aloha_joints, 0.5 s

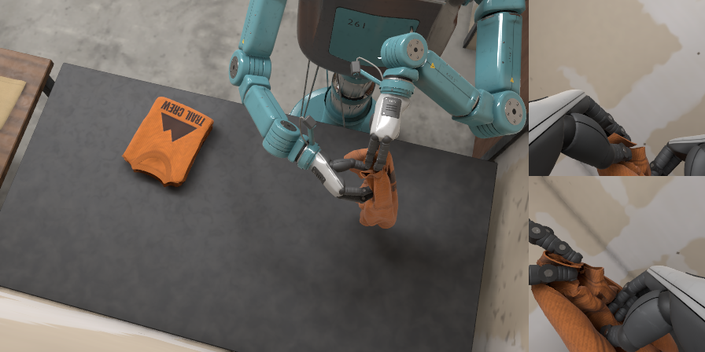R joints 41 12 -28 93 80 -48 46, 509 53 418, -26 96 -9, 97 26 0, 17, tips 15 31 124, 21 63 125, 4 63 125. L joints 78 13 -57 118 10 -109 61, 509 32 512, 58 -1 -82, -82 0 -58, 0, tips 13 -36 125, 22 -50 126, 4 -50 127. Torso joints 439. Base. Camera 901 -85 1528, -30 -8 -95, -21 98 -2
[1.365, 0.219, -0.993, 2.060, 0.180, -1.899, 1.066, 0.00, 0.013, -0.036, 0.125, 0.022, -0.050, 0.126, 0.004, -0.050, 0.127, 0.708, 0.203, -0.489, 1.627, 1.393, -0.837, 0.798, 0.18, 0.015, 0.031, 0.124, 0.021, 0.063, 0.125, 0.004, 0.063, 0.125, 0.439, 0.000, 0.000, 0.000]

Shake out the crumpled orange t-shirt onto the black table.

[1.366, 0.219, -0.992, 2.060, 0.180, -1.901, 1.065, 0.00, 0.020, -0.078, 0.103, 0.018, -0.025, 0.112, 0.005, -0.034, 0.118, 0.734, 0.239, -0.556, 1.633, 1.413, -0.776, 0.826, 0.00, 0.015, 0.040, 0.124, 0.021, 0.053, 0.126, 0.004, 0.053, 0.126, 0.438, 0.000, 0.000, 0.000]
